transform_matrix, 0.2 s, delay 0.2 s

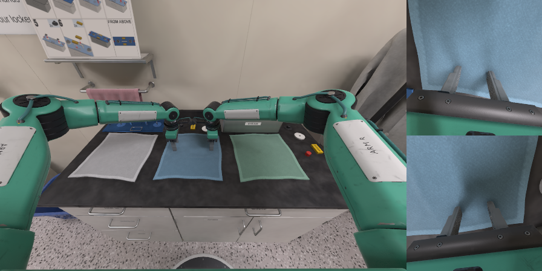R 657 -44 16, 1 1 -100, 100 0 1, 50. L 656 149 16, 1 0 -100, -100 1 -1, 50. Base. Head 0 41. Camera 139 0 538, 75 0 -66, 0 -100 0
right matrix: -0.002 1.000 0.015 0.657 1.000 0.002 0.005 -0.044 0.005 0.015 -1.000 0.016; gripper: 0.050
left matrix: -0.006 -1.000 0.006 0.656 -1.000 0.006 0.002 0.149 -0.002 -0.006 -1.000 0.016; gripper: 0.050
base: 0.000 0.000 0.000
head: -0.003 0.719

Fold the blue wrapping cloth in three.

right matrix: -0.001 1.000 0.015 0.657 1.000 0.001 0.005 -0.044 0.005 0.015 -1.000 0.013; gripper: 0.045
left matrix: -0.007 -1.000 0.006 0.656 -1.000 0.007 0.002 0.149 -0.002 -0.006 -1.000 0.012; gripper: 0.044
